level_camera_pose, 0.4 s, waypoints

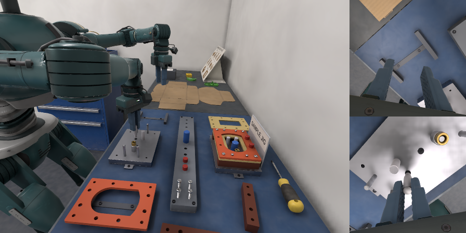R -132 327 588, 0 100 0, -57 0 -82, 12. L -55 224 844, 0 100 0, 55 0 -83, 40. Base. Camera 1202, 2 43 90, 100 -4 0
R467582397500600500443500418012 L486556461500600500555500417040 B500500500

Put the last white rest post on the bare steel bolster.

R467585397500600500444500417000
